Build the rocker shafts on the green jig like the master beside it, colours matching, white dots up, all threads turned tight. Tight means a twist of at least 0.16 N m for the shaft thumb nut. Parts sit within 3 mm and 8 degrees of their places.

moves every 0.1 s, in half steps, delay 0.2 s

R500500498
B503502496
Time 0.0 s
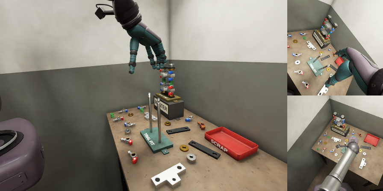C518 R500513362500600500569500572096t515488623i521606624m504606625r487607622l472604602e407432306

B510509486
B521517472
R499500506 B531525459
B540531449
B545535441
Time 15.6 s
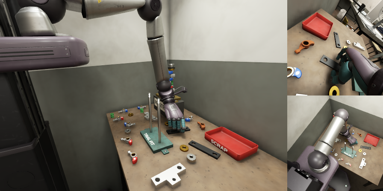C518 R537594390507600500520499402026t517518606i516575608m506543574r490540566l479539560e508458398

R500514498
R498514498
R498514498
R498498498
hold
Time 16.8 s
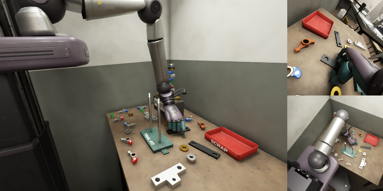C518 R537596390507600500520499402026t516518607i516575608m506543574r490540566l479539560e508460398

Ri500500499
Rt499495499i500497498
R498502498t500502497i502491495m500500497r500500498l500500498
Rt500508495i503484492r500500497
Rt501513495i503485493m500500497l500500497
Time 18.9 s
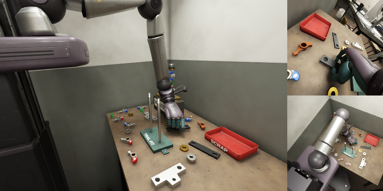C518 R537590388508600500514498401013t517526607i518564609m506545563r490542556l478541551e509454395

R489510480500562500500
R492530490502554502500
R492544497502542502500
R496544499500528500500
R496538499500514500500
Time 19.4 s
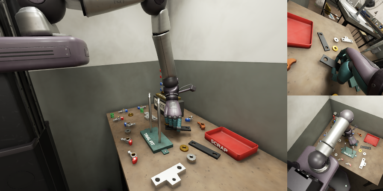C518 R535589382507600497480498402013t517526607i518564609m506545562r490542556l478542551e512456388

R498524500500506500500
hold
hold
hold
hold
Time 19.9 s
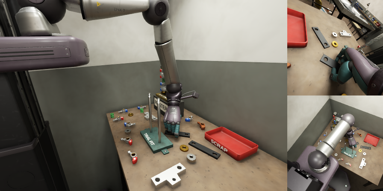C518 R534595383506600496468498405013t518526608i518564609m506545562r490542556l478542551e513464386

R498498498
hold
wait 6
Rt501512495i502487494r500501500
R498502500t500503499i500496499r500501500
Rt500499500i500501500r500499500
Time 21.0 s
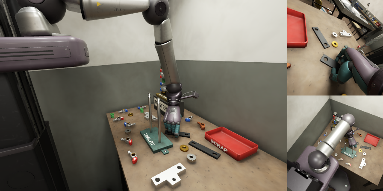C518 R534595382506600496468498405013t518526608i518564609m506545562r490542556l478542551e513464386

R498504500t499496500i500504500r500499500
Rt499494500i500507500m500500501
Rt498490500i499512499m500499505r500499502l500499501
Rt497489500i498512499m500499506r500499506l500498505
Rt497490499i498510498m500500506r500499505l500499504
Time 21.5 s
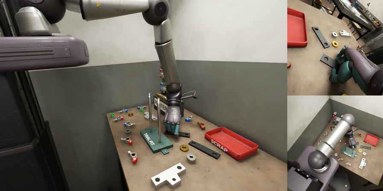C518 R534596382506600496468498405019t517523607i517569608m506545563r490542556l478542551e513464386

Rt498492499i499503499m500500506l501499506
R500502502t499493499i500498500m500500505r500500502
R498498502i500496501m500499504r500500502l501499504
R498484502500498500500r500500502l500500502
R498466500500492500500t501497498i500498500r500500502
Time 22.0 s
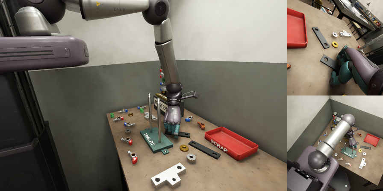C518 R534595382506600497468499405031t514515607i516578607m506544572r490541562l479539558e513464386

R498448498498472498500t502502499r500500502
R497440493499452496500t502505499r500500502
R497436493499436494500
R497438491499428492500t500503499
R497440493499424492500
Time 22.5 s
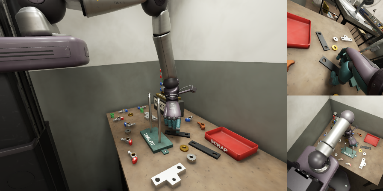C518 R534588382508600497484499401029t516516607i516576608m506543574r490541565l478539559e512456388

R499442494501422494500t500501500e459426558
R499446494501426494500e457434557
R499452494501428494500
R497458493503434494500
R499464494503438496500
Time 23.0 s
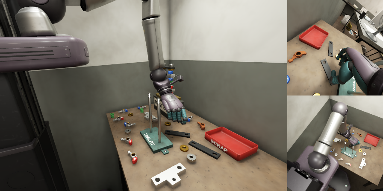C518 R535576381513599503535498406026t516518607i516576608m506543574r490541566l479539559e505440397

R499470494503442496500
R501474494503444496500
R503478494505444497500
R505480495505442497500
R507486497507438497500
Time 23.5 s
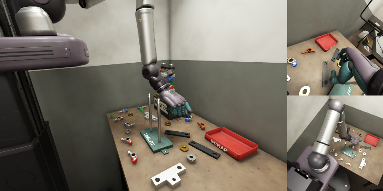C518 R536569380513599511573498432026t516518607i516576608m506543574r490541566l479539559e502432399

R509488497507436497500
R509492497507434497500
R509496497507434497500
R507502497509434497500
R507506497508434499500
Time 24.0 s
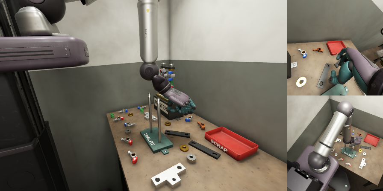C518 R537567380508598519595498469026t516518607i516576608m506543574r490541566l479539559e508431383

R507508497508434499500
R509510496506434499500
R507512495506436499500
R507514495506436501500
R503516494506438501500
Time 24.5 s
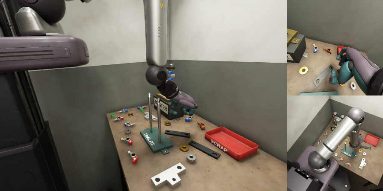C518 R539569380498597525599499513026t516518607i516576608m506543574r490541566l479539559e512433364

R503518494506440501500
R503520494506442501500
R503520496506442503500
R503524494504438503500
R503528494504434503500
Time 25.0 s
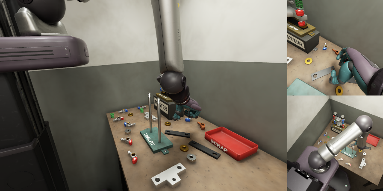C518 R540572380488596526588498548026t516518607i516576608m506543574r490541566l479539559e513437352

R501534494503430505500
R499540496503428507500
R499548496503432507500
R497552495503440507500
R496550497501456504500
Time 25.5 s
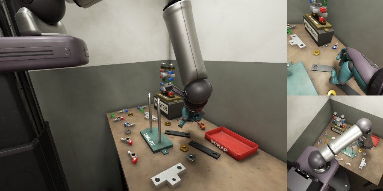C518 R540580379473595519553498585026t516518607i516576608m506543574r490541566l479539559e516450354

R496544497500472502500
R498528500
hold
hold
hold
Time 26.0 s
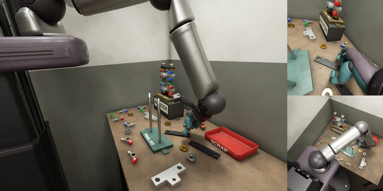C518 R540587378468594513535499594026t516518607i516576608m506543574r490541566l479539559e517460358

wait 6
R498498502
hold
hold
hold
R501510506
R502522511502502500500
R502534513
R502540511
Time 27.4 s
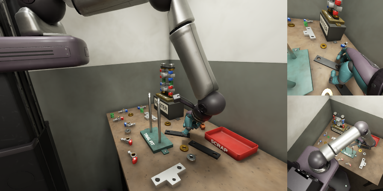C518 R540588379468594513535499594026t516518607i516576608m506543574r490541566l479539559e517462358

R501536508
R499530504
hold
hold
hold
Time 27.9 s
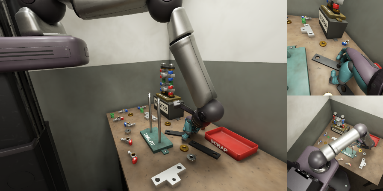C518 R541595381468594514535498593026t516518607i516576608m506543574r490541566l479539559e516468359

hold
Rt500511500i501488500
hold
R498500500t500511500i501488500
Rt500507500i500501500
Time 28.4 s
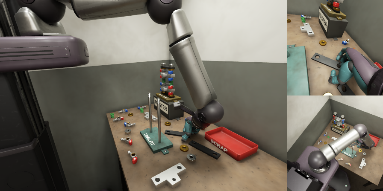C518 R541596380468594513536499593021t517521606i517570608m506543574r490541566l479539559e516469359

Rt499500500i501497499
Rt499503498i502491495m500500498r500500498l500500498
Rt500508496i503484492m500500497r500500497
R498498500t500512495i503485492m500500497l501500497
Rt500515494i503481491m500500497r500500497
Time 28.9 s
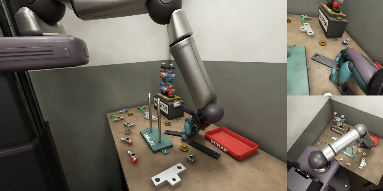C518 R541596380468594514536498593013t518525606i518564607m506543573r490541565l478539558e516469359

Rt500516493m500500497r500500497l501501498
Rm500500497l501501498
Rm500500497r500500497l500500498
R498500500i500481489m500500497l500500498
Rt501515492m500500497r499501497l500500498
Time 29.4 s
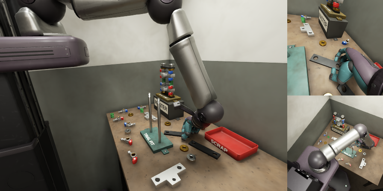C518 R541595381468594514536498593012t518526607i522564609m506544568r491541560l479540555e516469359

hold
R500498500501500504500m500501498l500501498
R500494498504502511500
R500488500508502522500m500501498r500501499
R500480500512502533500t501514493i504482490l500501499
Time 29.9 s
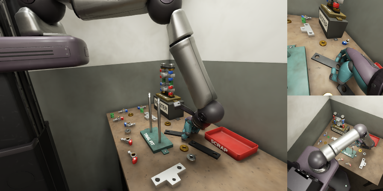C518 R541595380467593514535498594013t518526608i517564609m506544564r490541557l479541552e516469359

R500474500515500539500t500509495i503487493m500501499r500501499
R498470498515500541500t499506496i502490495r500501499
R496466497515502541500r500501499
R494458497514504537500t499507496i502489495
R490442498513510531500t499509495i502487493
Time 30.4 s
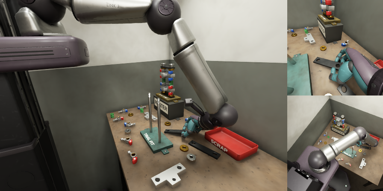C518 R540591381447582522536499593013t519526608i518564609m506545562r490543556l478542551e515476358

R482422501512516524500t500510494i503485492
R473402501509526518500t500512493i503484491
R467386502506534511500t500514493i504482490
R461374503503538505500t500516492i503481489e502342478
R455366502502542502500
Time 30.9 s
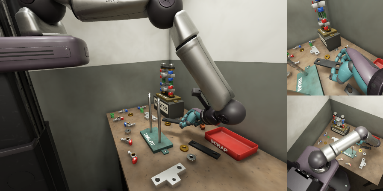C518 R537577381436569534546499589013t519526608i518564609m506546562r490543556l478542551e516473355

R448364497502546502500
R443364492502550502500i502481488
R434368482502552500500
R425374474500556500500
R419398463500556502500
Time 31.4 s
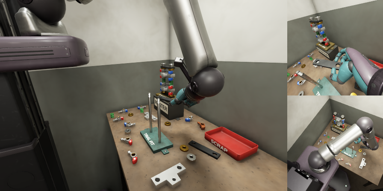C518 R529551381449568553572499570013t518526608i518564609m506546562r490543556l478542551e514440351

R416432457502552502500
R424468458502542502500
R443498467502530500500
R463512479500518500500
hold
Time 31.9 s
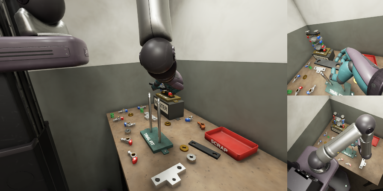C518 R515535374471568568591499541013t518526608i517564609m506546562r490543556l478542551e503418342

hold
hold
hold
hold
R498498500502500500500
hold
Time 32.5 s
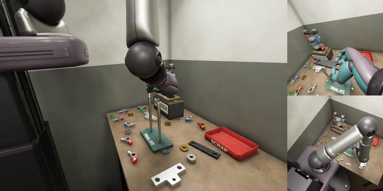C518 R512537372475568569593499536013t518526608i517564609m506546562r490543556l478542551e503419339

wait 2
R495500493501498496500
R494504487502496490500
R491510480505494485500
R488514477505492483500
R489520482505494485500
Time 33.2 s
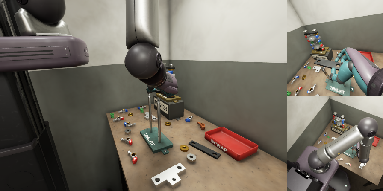C518 R512537372475567570593497536013t518526608i517564609m506546562r490543556l478542551e503420338

R492524488
R495526495501498494500
R496524497
R498516500
R498508500
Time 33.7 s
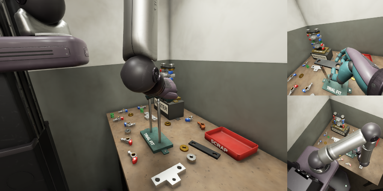C518 R511542368479568570591487540013t518526608i517564609m506546562r490543556l478542551e505427332

hold
hold
hold
R498506500
R498514500
R498526500
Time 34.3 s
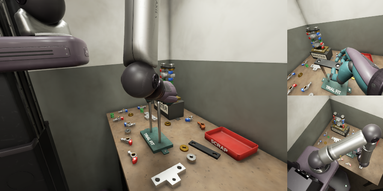C518 R511544368479568570591487540013t518526608i517564609m506546562r490543556l478542551e505429332

R498536500
R498558500
R498578500
R498598500
R498610500
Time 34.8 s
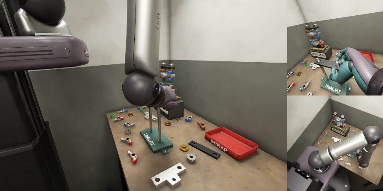C518 R511550368479568570591487540013t518526608i517564609m506546562r490543556l478542551e507435330

R498616500
R498618500
R498614500
R498608498
R498586500496500497500
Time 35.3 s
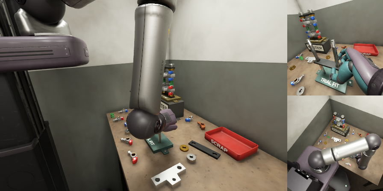C518 R511571368479567571591487540013t519526608i517564609m506546562r490543556l478542551e510456327

R498564500492500497500
R498544498491500496500
R498530498491500496500
R498518498
hold
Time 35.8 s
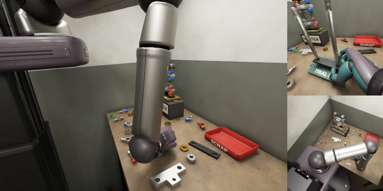C518 R511588368479570569591487540013t519526608i517564609m506546562r490543556l478542551e510472327

hold
hold
R498498500
hold
hold
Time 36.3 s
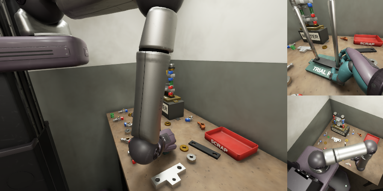C518 R511591368480572567590487541013t519526608i517564609m506546562r490543556l478542551e510473327

hold
R498498500500500500500
hold
Rt499516491i504481489
hold
Rt499516492i504482490
R498500500t500508497i502491496
Rt500499500i500499500
R498500500502500500500t500497500i500502500
R498500500t499495500i499504500
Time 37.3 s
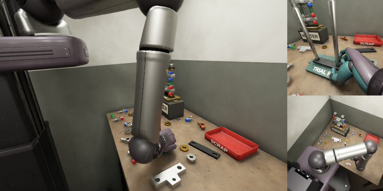C518 R511590368480572566591487540013t519526608i517564609m506546562r490543556l478542551e510473328

Rt498490500i498514499m500499503r500498502l500499502
Rt495488500i498514498m500499506r500498504l500499503
Rt494487500i499509498r500498508l501498506
Rt495490501i500502499m500500506r500499508l500499504
Rm500500505r500500504
